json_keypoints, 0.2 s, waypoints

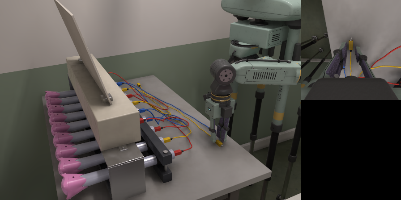R 593 205 31, 0 0 -100, 99 -17 0, 23. Base. Camera 1235 771 600, -48 -75 -45, -83 56 -4
{"arm": {"points": [593.7, 204.5, 151.3, 572.1, 208.4, 31.4, 614.8, 201.1, 31.3]}, "base": [0.0, 0.0, 0.000]}

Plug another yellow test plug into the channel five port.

{"arm": {"points": [593.7, 204.5, 141.7, 572.2, 208.4, 21.8, 614.9, 201.0, 21.7]}, "base": [0.2, -0.1, 0.000]}
